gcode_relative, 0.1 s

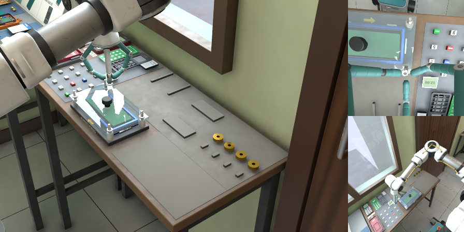R 484 178 31, 0 0 -100, 34 94 0, 22, tips 0 -17 167, 15 9 168, -15 9 168. Base. Camera 42 -926 782, 42 69 -59, 86 -51 1

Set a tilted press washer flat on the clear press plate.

G91 G1 X0.0 Y-0.6 Z-1.0 A0.0 B0.0 C-1.5 S21.7
